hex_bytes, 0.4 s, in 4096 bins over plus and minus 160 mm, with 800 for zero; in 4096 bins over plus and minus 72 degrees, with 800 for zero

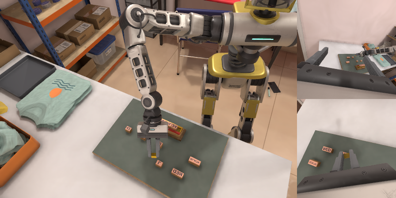R -42 722 308, -3 78 -62, -100 0 4, 19. L 458 392 365, -80 24 -55, -58 -13 80, 110. Base. Camera 831, -7 78 62, 100 8 0

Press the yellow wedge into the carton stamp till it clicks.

55F53D57EA778034E6FFF800800800800800800000800800800
